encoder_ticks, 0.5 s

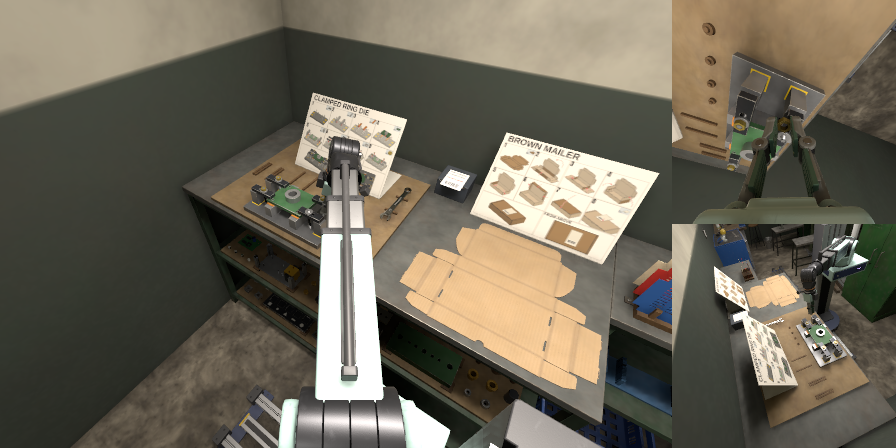R joints 56 97 73 73 13 -88 -80, 449 -497 141, 27 0 -96, -40 91 -11, 16. Torso joints 658. Base. Camera 1 102 792, 41 -59 -70, -83 -56 0
2684,3149,73,73,2198,1047,1136,16,658,0,0,2048

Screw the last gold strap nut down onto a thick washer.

2611,3163,92,92,2114,986,716,8,658,0,0,2048
